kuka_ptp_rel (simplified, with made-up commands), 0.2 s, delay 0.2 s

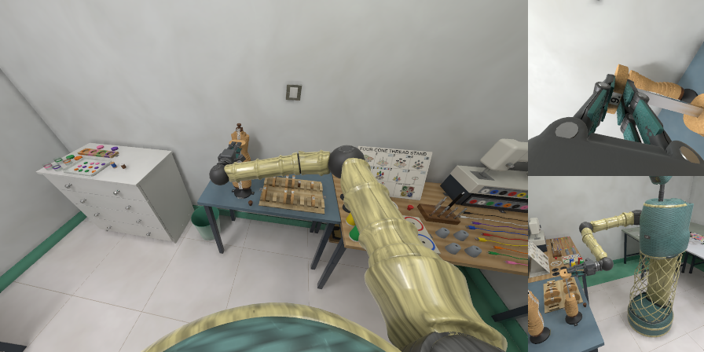R joints 86 21 77 95 -4 95 13, 937 -15 356, 94 -34 0, 0 0 -100, 15. Torso joints 724. Base. Head -10 40. Camera 134 -15 824, 75 -14 -64, -18 -98 0

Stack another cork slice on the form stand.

PTP_REL {A1 -0.24, A2 -0.05, A3 -0.24, A4 -0.21, A5 -0.20, A6 -0.09, A7 0.32}
GRIP(0.0)
